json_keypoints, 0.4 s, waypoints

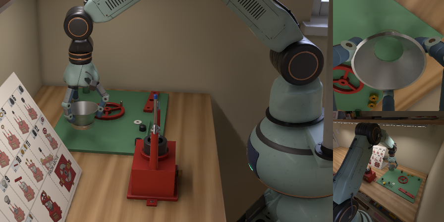R 548 66 92, 0 0 -100, 100 -1 0, 72, tips 0 -44 146, 38 22 147, -38 22 147. Base. Camera 312 1267 692, 0 -90 -44, -100 -3 4
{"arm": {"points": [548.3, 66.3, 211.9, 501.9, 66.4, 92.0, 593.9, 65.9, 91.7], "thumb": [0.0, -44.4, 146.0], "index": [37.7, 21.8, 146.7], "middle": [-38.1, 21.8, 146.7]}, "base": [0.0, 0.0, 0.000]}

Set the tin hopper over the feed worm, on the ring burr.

{"arm": {"points": [470.4, 137.7, 316.5, 430.9, 137.8, 196.7, 508.2, 137.3, 196.2], "thumb": [0.0, -38.7, 145.9], "index": [27.5, 15.7, 144.9], "middle": [-27.2, 15.7, 144.7]}, "base": [0.0, -0.1, 0.000]}
